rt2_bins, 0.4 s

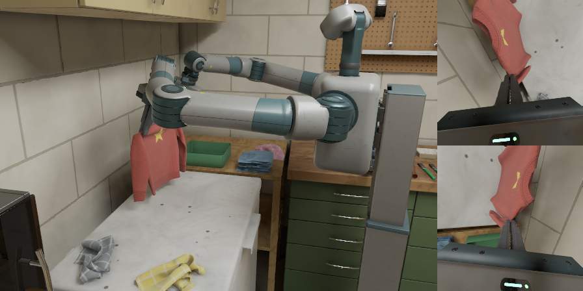R 747 -72 306, 37 0 -93, 92 13 37, 4. L 746 163 306, 38 0 -93, -92 14 -37, 4. Base. Camera -35 1243 665, 38 -87 -30, -91 -40 1

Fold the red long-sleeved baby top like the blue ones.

0 128 128 128 128 128 128 252 128 128 128 128 128 128 251 128 128 128
